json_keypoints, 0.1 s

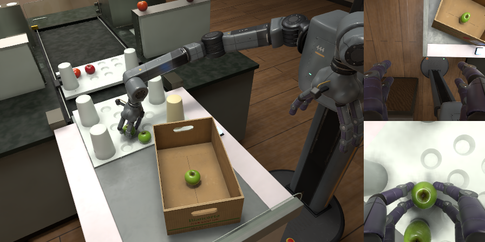R 798 -485 27, 22 -21 -95, -76 -65 -3, 42, tips 23 -32 175, 22 29 175, -22 31 175, -22 -31 175. L 420 225 423, 0 0 -100, 0 -100 0, 151, tips 22 88 176, 22 -88 176, -22 -88 176, -22 88 176. Camera 1027 564 958, -34 -68 -65, -88 48 -4
{"right": {"points": [771.2, -459.6, 141.5, 821.6, -465.3, 28.5, 774.4, -505.4, 26.4], "thumb": [22.6, -31.9, 174.9], "index": [22.1, 29.3, 174.9], "middle": [-22.1, 31.3, 174.9], "ring": [-22.1, -30.8, 174.9]}, "left": {"points": [420.2, 225.3, 543.3, 420.2, 139.6, 423.3, 420.2, 310.9, 423.4], "thumb": [22.1, 87.6, 175.9], "index": [22.1, -87.7, 175.9], "middle": [-22.1, -87.7, 175.9], "ring": [-22.1, 87.7, 175.9]}}

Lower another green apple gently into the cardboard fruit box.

{"right": {"points": [769.8, -458.9, 147.3, 814.5, -469.6, 34.0, 779.2, -499.5, 32.4], "thumb": [22.5, -22.0, 172.4], "index": [22.1, 16.3, 170.7], "middle": [-22.1, 15.6, 170.6], "ring": [-22.1, -14.9, 170.6]}, "left": {"points": [420.0, 225.5, 543.4, 420.0, 139.9, 423.4, 420.0, 311.2, 423.4]}}
